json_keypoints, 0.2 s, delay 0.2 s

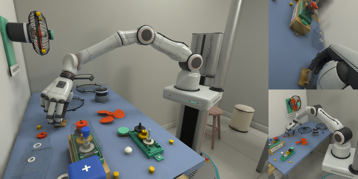R 787 -297 834, 18 -14 -97, 68 73 2, 42, tips 21 34 176, 33 99 178, 9 96 177, -14 58 88, -30 57 80. Base. Camera 975 368 1176, -70 -66 -29, -69 72 4
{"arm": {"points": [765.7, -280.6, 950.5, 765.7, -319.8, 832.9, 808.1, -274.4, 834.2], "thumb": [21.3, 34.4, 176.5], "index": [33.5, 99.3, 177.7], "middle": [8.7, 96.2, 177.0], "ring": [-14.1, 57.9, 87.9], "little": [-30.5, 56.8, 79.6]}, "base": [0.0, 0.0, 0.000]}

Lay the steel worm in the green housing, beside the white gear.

{"arm": {"points": [766.0, -280.5, 965.0, 770.9, -314.3, 847.6, 803.4, -279.6, 848.5], "thumb": [22.0, 36.7, 176.1], "index": [33.1, 96.3, 177.0], "middle": [8.7, 95.9, 176.9], "ring": [-14.3, 58.3, 87.4], "little": [-29.5, 57.1, 78.3]}, "base": [0.1, 0.0, 0.000]}
